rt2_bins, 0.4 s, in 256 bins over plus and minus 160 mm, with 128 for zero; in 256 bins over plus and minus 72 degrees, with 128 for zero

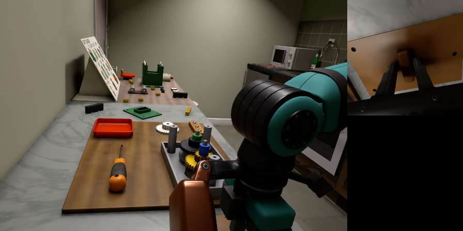R 650 212 22, 0 0 -100, -24 97 0, 32. Camera 775 509 334, 0 -95 -32, -100 -4 9

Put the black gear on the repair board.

0 128 128 170 128 128 128 181
